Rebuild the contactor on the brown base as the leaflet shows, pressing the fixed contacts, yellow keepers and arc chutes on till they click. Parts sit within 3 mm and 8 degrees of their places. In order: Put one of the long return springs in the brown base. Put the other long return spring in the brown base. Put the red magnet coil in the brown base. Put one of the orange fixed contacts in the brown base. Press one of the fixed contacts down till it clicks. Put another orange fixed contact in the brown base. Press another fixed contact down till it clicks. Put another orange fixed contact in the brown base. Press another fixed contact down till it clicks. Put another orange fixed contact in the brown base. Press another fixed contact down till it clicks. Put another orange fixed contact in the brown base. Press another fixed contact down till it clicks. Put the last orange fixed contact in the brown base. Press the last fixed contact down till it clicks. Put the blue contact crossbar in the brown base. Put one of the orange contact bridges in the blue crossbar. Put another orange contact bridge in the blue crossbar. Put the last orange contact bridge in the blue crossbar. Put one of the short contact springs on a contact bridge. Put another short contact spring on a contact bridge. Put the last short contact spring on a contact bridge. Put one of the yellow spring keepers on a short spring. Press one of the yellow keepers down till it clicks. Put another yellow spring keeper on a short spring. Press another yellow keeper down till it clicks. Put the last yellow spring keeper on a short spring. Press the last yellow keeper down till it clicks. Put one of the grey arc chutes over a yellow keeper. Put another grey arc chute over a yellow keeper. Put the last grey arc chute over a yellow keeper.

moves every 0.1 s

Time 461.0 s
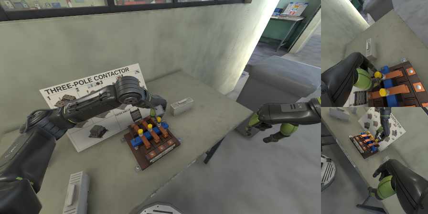C544 R576581302500600500414500551018t515524624i515570625m506544574r490540566l479539560e635551229 L499600336500600500432500427005t515469624i516440626m507456566r490459559l479459553e411577307

L499503499
L499503499
L499503499
L499503499
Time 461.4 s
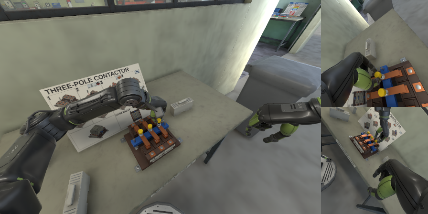C544 R576581302500600500414500551018t515524624i515570625m506544574r490540566l479539560e635551229 L499602336500600501432500427005t515469624i516440626m507456566r490459559l479459553e410578306

L499502499
hold
hold
hold
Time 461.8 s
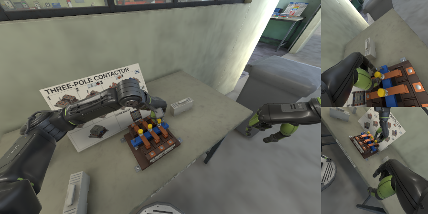C544 R576581302500600500414500551018t515524624i515570625m506544574r490540566l479539560e635551229 L499602336500600501432500427005t515469624i516440626m507456566r490459559l479459553e410578306

L499502499t501496499i501504499
L499504499t500501500i500501500
Lt500502500i500498500
L498498500t500504500i499496500
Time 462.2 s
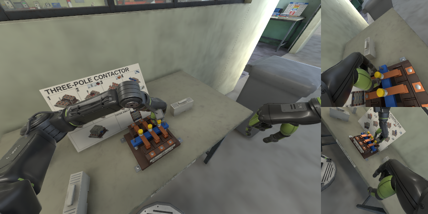C544 R576581302500600500414500551018t515524624i515570625m506544574r490540566l479539560e635551229 L499603336500600500432500427008t515471624i516439626m507456566r490459559l479459553e410579306

L499492499t500507500i499491499m500500502r500500502l500500502
L498487498498500500500t500505500l500500503
L493489493489501499500t500501500i500496500m500500502
L488493489481501499500m500500502r500500502
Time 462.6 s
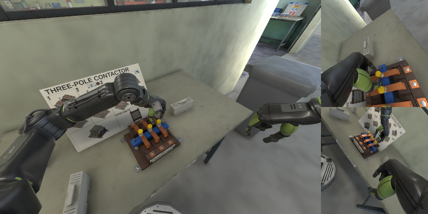C544 R576581302500600500414500551018t515524624i515570625m506544574r490540566l479539560e635551229 L497600334500599489431492428017t515475624i515431626m507456568r491459561l479459556e410577307

L490497492486500499500i500501500l500500502
L496501496m500500502r499500502
L499505498m499500502r499500502
L499508499m499500502r500500502l500501501
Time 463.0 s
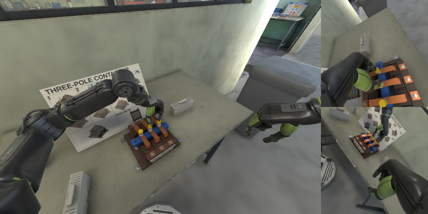C544 R576581302500600500414500551018t515524624i515570625m506544574r490540566l479539560e635551229 L496600332501598481431487428015t515475624i515433625m506457570r490459563l478459558e409577306

L499511499m500500502r500500502
L498513498m500500502r500500502
Li500496501m500500502l501501501
Lm500500502r500501501
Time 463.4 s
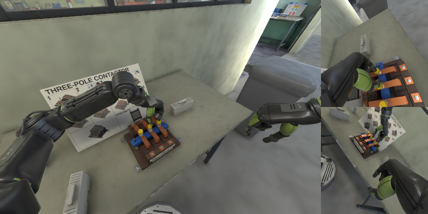C544 R576581302500600500414500551018t515524624i515570625m506544574r490540566l479539560e635551230 L496601333503598483431489428014t515475624i516435624m506457573r490459566l479461559e408578306

Li499495502m500500502
L497511497i499494502
L497509497i499493502
L494498496e498493501
L487488496498498502500i498492502
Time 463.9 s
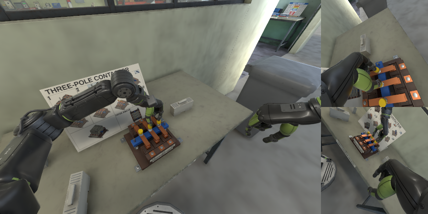C544 R576581302500600500414500551018t515524624i515570625m506544574r490540566l479539560e635551229 L494600332501598481432487428017t515475624i515429626m506457574r490460566l479461559e408577306

L468488494500491502500i499497501
L449495490502486501500i500502500
L439501488502484501500i501504499
L439502489502483501500
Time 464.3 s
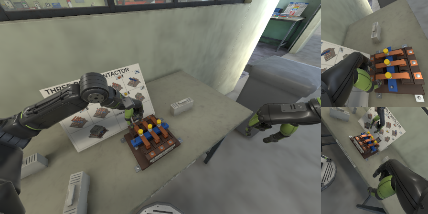C544 R576581302500600500414500551018t515524624i515570625m506544574r490540566l479539560e635551229 L473598328504599484449488415016t515475624i515430626m506457574r490460566l479461559e392574294

L440502490502483501500
L440502490502483502500i500501500
L441502488502484502500
L441501487502484501500
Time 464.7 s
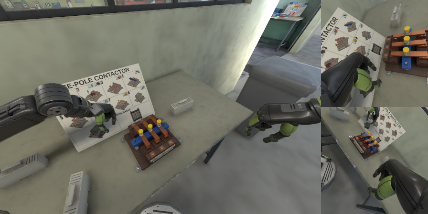C544 R576581302500600500414500551018t515524624i515570625m506544574r490540566l479539560e635551229 L447600324505599489473491404016t515475624i515431626m506457574r490460566l479461559e374565270

L441501485502483502500
L441501483502483502500
L442501481502483502500e496453433
L442501480502483502500
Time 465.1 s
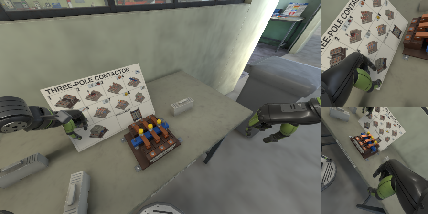C544 R576581302500600500414500551018t515524624i515570625m506544574r490540566l479539560e635551229 L421600317505600494499494400016t515475624i515431626m506457574r490460566l479461559e368545241

L443501479501483502500
L445501477501483502500
L445500475501483503500
L445500474501483503500
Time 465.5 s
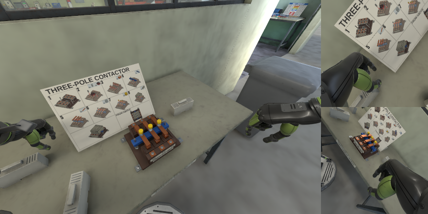C544 R576581302500600500414500551018t515524624i515570625m506544574r490540566l479539560e635551230 L396601306503600497525496403016t515475624i515431626m506457574r490460566l479461559e375530217

L446500475501483502500e518487465
L446500475501483502500
L450500476501485503500
L455501478501486503500
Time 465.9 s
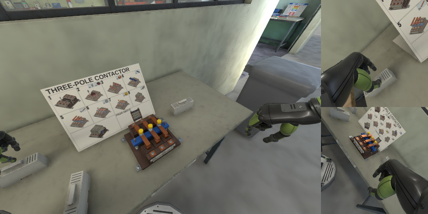C544 R576581302500600500414500551018t515524624i515570625m506544574r490540566l479539560e635551230 L373601296501600499548499412016t515475624i515431626m506457574r490460566l479461559e382525204

L468503485500490502500
L480504491500493501500
L491503496
hold
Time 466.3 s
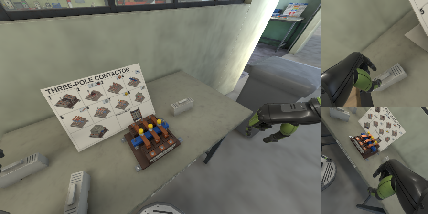C544 R576581302500600500414500551018t515524624i515570625m506544574r490540566l479539560e635551230 L365603292500600500556500417016t515475624i515431626m506457574r490460566l479461559e384524201

hold
L501499501
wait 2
L501500502
L502500503
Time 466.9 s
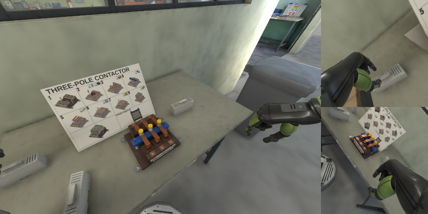C544 R576581302500600500414500551018t515524624i515570625m506544574r490540566l479539560e635551230 L365603292500600500555500417016t515475624i515431626m506457574r490460566l479461559e384524202

hold
hold
hold
L501509500t500498499i500503499
L501518500500501500500t500493499i500507499m500500498r500499498l500500498
